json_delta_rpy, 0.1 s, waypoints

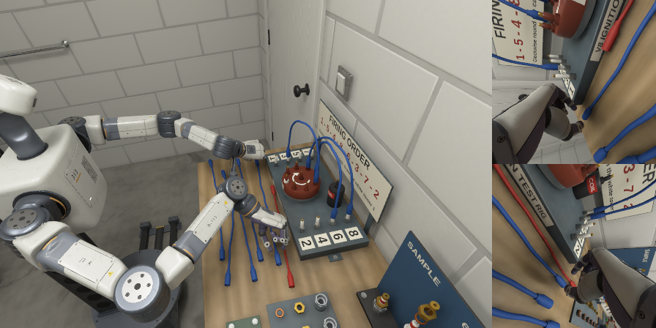R 665 -322 870, -7 -54 -84, 99 -12 0, 13, tips 15 27 125, 15 67 125, 7 43 74, -10 40 66, -21 39 60. L 711 87 871, 11 61 -78, -98 18 0, 14, tips 16 -26 124, 15 -67 125, 7 -43 74, -10 -40 66, -22 -39 60. Base. Camera 546 -713 1580, 11 74 -67, 97 -24 -10

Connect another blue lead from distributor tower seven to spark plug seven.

{"right": {"position": {"x": 2.2, "y": 3.5, "z": 0.0}, "rotation": {"roll": 0.0, "pitch": -0.3, "yaw": 0.0}, "thumb": {"thumb_x": -0.6, "thumb_y": -0.3, "thumb_z": -0.9}, "index": {"index_x": -0.2, "index_y": -0.4, "index_z": 0.0}, "middle": {"middle_x": -0.2, "middle_y": 0.2, "middle_z": -0.9}, "ring": {"ring_x": 0.0, "ring_y": 0.1, "ring_z": 0.0}, "little": {"little_x": 0.2, "little_y": -0.1, "little_z": 0.0}}, "left": {"position": {"x": -0.7, "y": 3.5, "z": 0.0}, "rotation": {"roll": -0.6, "pitch": -0.1, "yaw": 0.2}, "grip": 0.15, "thumb": {"thumb_x": 0.6, "thumb_y": 1.2, "thumb_z": -0.2}, "index": {"index_x": -0.3, "index_y": 0.6, "index_z": -0.2}, "middle": {"middle_x": -0.2, "middle_y": -0.3, "middle_z": -0.2}, "ring": {"ring_x": -0.1, "ring_y": -1.2, "ring_z": -1.0}, "little": {"little_x": 0.3, "little_y": 0.0, "little_z": 0.1}}, "base": {"forward": 0.0, "left": 0.0, "turn_left": -0.1}}
